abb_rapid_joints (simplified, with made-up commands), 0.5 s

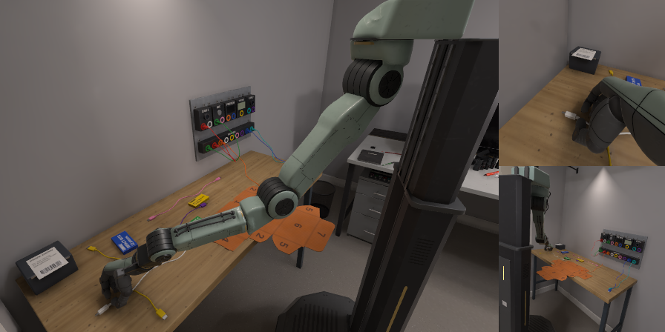R joints -37 35 50 -25 -46 76, 709 438 11, 14 42 -90, 95 -32 0, 5, tips 23 39 129, 24 74 130, 8 53 90, -14 48 80. Torso joints 697. Base. Camera 182 762 689, 27 -85 -45, -95 -30 0
MoveAbsJ [-37.5,34.7,49.6,-24.9,-45.7,76.4], v10, fine, tool0;
g_MoveTo 5.1;
Set_thumb [22.6,39.1,129.0];
Set_index [23.9,74.0,130.5];
Set_middle [8.1,52.6,89.9];
Set_ring [-13.7,48.4,80.2];
Set_torso [697.3];
Set_base [0.0,0.0,0.0];

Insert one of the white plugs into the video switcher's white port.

MoveAbsJ [-37.8,36.8,43.1,-27.2,-41.9,79.7], v60, fine, tool0;
Set_thumb [22.2,39.0,128.5];
Set_index [23.9,73.4,130.0];
Set_middle [7.2,52.7,89.6];
Set_ring [-13.7,48.4,80.4];
